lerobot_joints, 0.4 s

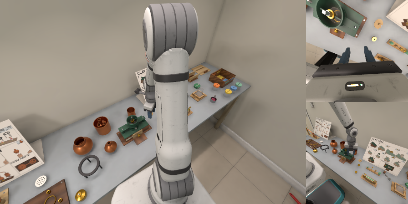R joints 20 19 131 1 30 -59, 423 -131 168, 0 1 -100, 62 -79 0, 43. Torso joints 518. Base. Camera -7 110 790, 59 -35 -73, -50 -86 0
{"j1.pos": 20.1, "j2.pos": 19.4, "j3.pos": 130.7, "j4.pos": 0.8, "j5.pos": 29.9, "j6.pos": -58.9, "grip.pos": 39, "t1.pos": 518.1, "forward.pos": 0.0, "left.pos": 0.0, "turn_left.pos": 0.0}

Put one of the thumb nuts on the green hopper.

{"j1.pos": 32.1, "j2.pos": 25.3, "j3.pos": 129.9, "j4.pos": -0.5, "j5.pos": 24.5, "j6.pos": -87.8, "grip.pos": 39, "t1.pos": 518.1, "forward.pos": 0.0, "left.pos": 0.0, "turn_left.pos": 0.0}
